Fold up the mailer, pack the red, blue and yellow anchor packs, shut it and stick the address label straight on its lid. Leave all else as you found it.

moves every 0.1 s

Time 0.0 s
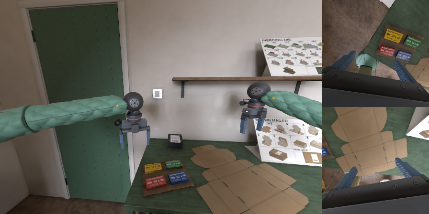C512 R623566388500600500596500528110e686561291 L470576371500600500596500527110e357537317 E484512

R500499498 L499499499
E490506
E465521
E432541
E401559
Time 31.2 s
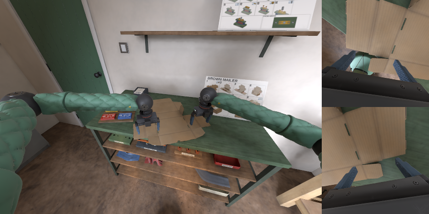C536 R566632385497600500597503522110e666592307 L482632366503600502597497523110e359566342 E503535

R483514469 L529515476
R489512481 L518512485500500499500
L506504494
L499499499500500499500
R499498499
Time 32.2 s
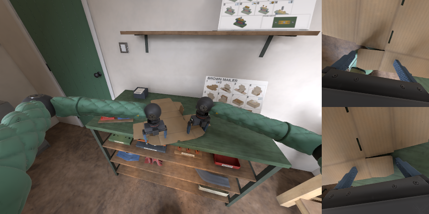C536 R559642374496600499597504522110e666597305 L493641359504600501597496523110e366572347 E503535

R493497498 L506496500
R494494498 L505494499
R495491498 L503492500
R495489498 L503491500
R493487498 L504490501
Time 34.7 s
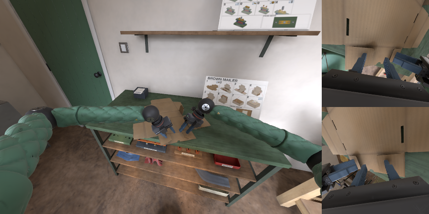C536 R537636369450586488583552519050e665608301 L516636364550586511584449519050e363586343 E503535

hold
L499499499
hold
L498500499
hold
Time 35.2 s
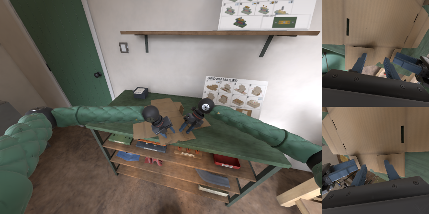C536 R537636369450586488583552519050e665608301 L516636364550586511584449519050e363586343 E503535

hold
hold
R507482501502500494510 L491482497499500506510
R516468503503500487535 L483468495497500513535
R524468505504500482500 L476467493496500517500
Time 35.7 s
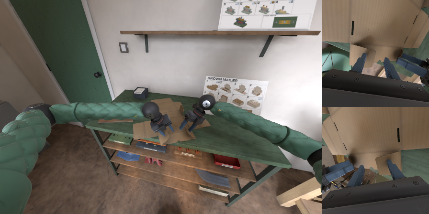C536 R540630369457590490588544520075e665603303 L512630363543590510588456520052e364579344 E503535

R526480508504500482535 L471480494496500518540e504467508
R523491521503500486500 L467491508497500515537
R519499535502500490500 L464498523497500511500
R516504542502500492500 L463504531497499508500
R517504543502500492500 L463505530498500507500
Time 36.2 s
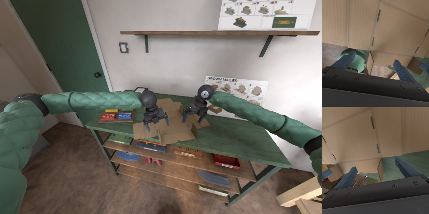C536 R551626383479598495595522522110e662595311 L496626370521598504595479522110e361568344 E503535

R524506539502500492500 L460506524499500508500
R529509533502500492500 L457508516499500508500e486495489
R534511528503500492500 L455511510499500508500
R535513524503500493500 L457514506499500507500
R534521520502500494500 L460521502499500506500
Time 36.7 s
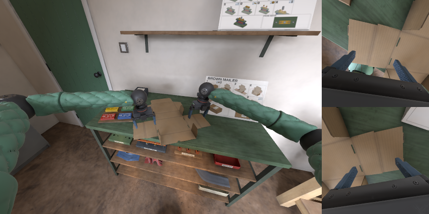C536 R565631399491600498597509523110e661593313 L476631378509600502597491522110e351567336 E503535

R529526515501500496500 L467525500499500504500
R517518507 L481518499
L493507499500500501500
R500499499501500499500
hold
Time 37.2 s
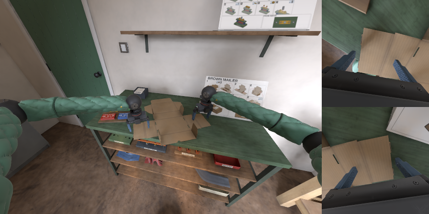C536 R575640404496600499597504523110e663594311 L465640379504600501597496523110e347569331 E503535

hold
hold
hold
L500498500
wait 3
R499503498 L501504499
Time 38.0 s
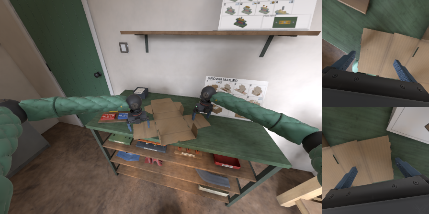C536 R575640404497600499597503523110e663594311 L465640379503600501597496523110e347569332 E503535

R499508498 L501509499
R498509498 L501509499
R498505499 L501506500
R495501498 L504502500
R492500497 L507501500
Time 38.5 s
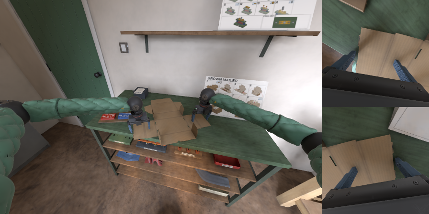C536 R574643404497600500597503522110e662595312 L466643379503600501597497523110e348571333 E503535

R493499498 L506500500
R496497499 L504498500
R498493499 L502493500
R497488498 L503488499e502494503
R495483498 L504484499
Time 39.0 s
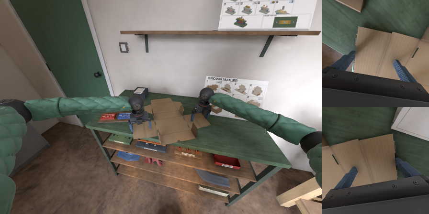C536 R573641404497600499597503522110e662594312 L467641379503600501597497523110e349569334 E503535

R493481497 L506482499
R491482497 L508482500
R489483497 L510482501
R487484496 L512484502
R485486496 L514485503
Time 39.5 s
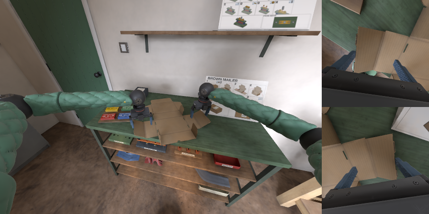C536 R570632403498600500597502522110e661592315 L470632380502600500597498523110e351565336 E503535

R483489495e492497510 L515489503
R481491495499500503500e491499510 L517491503
R481494495499500505500 L518493503501501495500
R482496495498500508470 L518494503502500492470
R487500497498499509500 L512498502503500490500
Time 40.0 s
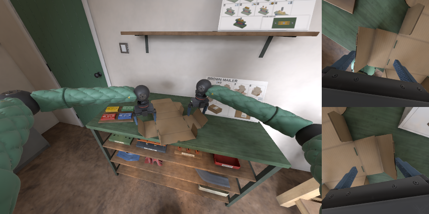C536 R563626402496600500598504522110e658590319 L477627382504600501597496523110e356564341 E503535

R494504498498499508460 L505503500502500491460
R500510500498500505460 L498510499501501495460
R505517501499500502460 L495517498500500499460
R509523502500500499469 L491523497499500501469
R512528502500500498464 L488528497498500502464
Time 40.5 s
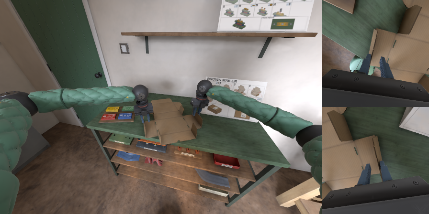C535 R565627404494600499597506522027e659592319 L476626383506600502597494523027e355565341 E503535

R511511502501500497500 L488516497499500503500
R508502498501500496500 L490503494500500504500
R501502496501500498500
hold
R500502498500500500500
